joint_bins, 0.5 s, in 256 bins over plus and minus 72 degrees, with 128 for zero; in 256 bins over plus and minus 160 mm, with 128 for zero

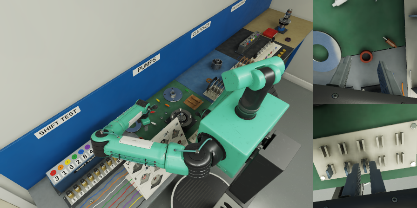R joints 44 46 -102 130 -145 80 91, 268 -160 32, 0 0 -100, 4 -100 0, 16. L joints 83 33 -109 101 -101 69 -39, 546 133 140, 0 0 -100, -94 34 0, 45. Torso joints 836. Base. Camera -68 572 1273, 47 -42 -77, -69 -73 -2

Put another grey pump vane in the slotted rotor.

128 128 128 128 128 128 128 0 128 128 128 128 128 128 128 105 128 128 128 128
